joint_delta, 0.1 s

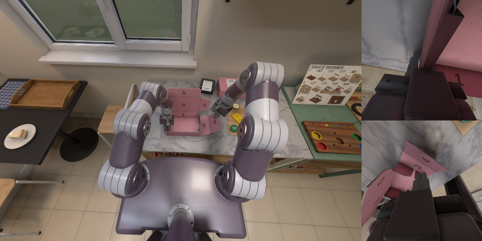R joints 9 37 25 90 20 31 19, 461 -212 149, -1 18 -98, -71 -69 -12, 3. L joints -11 63 25 69 1 42 10, 418 111 21, -33 5 -94, -1 -100 -5, 20. Torso joints 781. Base. Camera 6 0 860, 50 2 -86, 3 -100 0

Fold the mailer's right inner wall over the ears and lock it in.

R537506510479494509316497 L503537484469504543493500 T499 B500500500
